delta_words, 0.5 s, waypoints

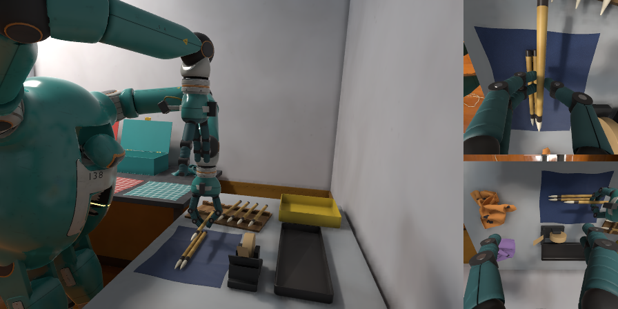R -78 129 645, 0 100 0, 16 0 99, 126, tips 0 -75 146, 12 74 147, -12 74 147. L -65 360 866, 1 100 -1, 97 -1 -24, 6, tips 0 12 145, 12 -12 146, -12 -11 146. Base. Camera 420, 1 17 99, 100 -5 0

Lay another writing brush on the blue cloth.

R up 1 tipaway 0 L left 10 down 16 near 57 ccw 2 close 6t500492497i500505498m500507497 B500500500
